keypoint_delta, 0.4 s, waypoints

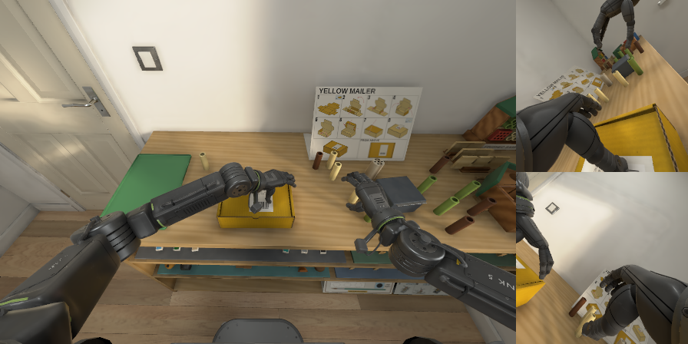R 248 443 313, -12 74 66, -13 -67 73, 60, tips 13 3 104, 18 76 105, 3 76 105, -10 76 102, -23 77 91. L 74 523 368, 27 95 14, -84 30 -45, 81, tips 16 7 103, 18 -89 104, 3 -90 105, -10 -90 102, -24 -88 86. Base. Head 0 49. Camera 624, 0 75 66, 100 0 0

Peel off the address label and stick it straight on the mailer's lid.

R500500500499496503500503497t500500500i500500500m500500500r500500500 L499501545503501502499499507t496499500m500500501r500500500l500500501 B500500500 E500499
